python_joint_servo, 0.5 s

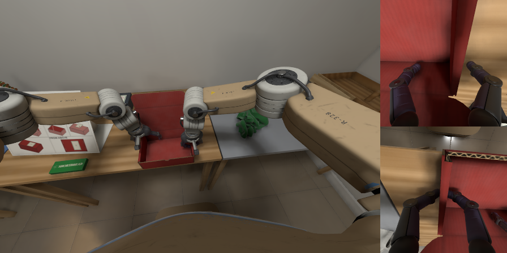R joints 87 -2 -108 77 -69 -9 77, 414 -51 833, 16 2 -99, -5 100 1, 3, tips 0 -13 144, 0 6 143. L joints 88 18 -111 81 -57 -11 65, 482 159 828, 25 -9 -96, -1 100 -9, 96, tips 0 56 146, 0 -56 147. Torso joints 515. Base. Head -7 51. Camera 97 -8 1379, 63 -8 -78, -12 -99 0
right.servo_j([1.519, -0.043, -1.883, 1.347, -1.206, -0.157, 1.350])
right.gripper.move(0.003)
right.move_thumb(0.000, -0.013, 0.144)
right.move_index(0.000, 0.006, 0.143)
left.servo_j([1.534, 0.306, -1.945, 1.422, -0.987, -0.189, 1.132])
left.gripper.move(0.096)
left.move_thumb(0.000, 0.056, 0.146)
left.move_index(0.000, -0.056, 0.147)
torso.move(0.515)
base.move(0.000, 0.000, 0.000)
head.move(-0.123, 0.884)

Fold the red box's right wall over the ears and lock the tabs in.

right.servo_j([1.528, 0.015, -1.911, 1.221, -1.158, -0.093, 1.186])
right.gripper.move(0.000)
right.move_thumb(0.000, 0.007, 0.134)
right.move_index(0.000, -0.021, 0.126)
left.servo_j([1.515, 0.116, -1.952, 1.071, -0.978, -0.047, 1.012])
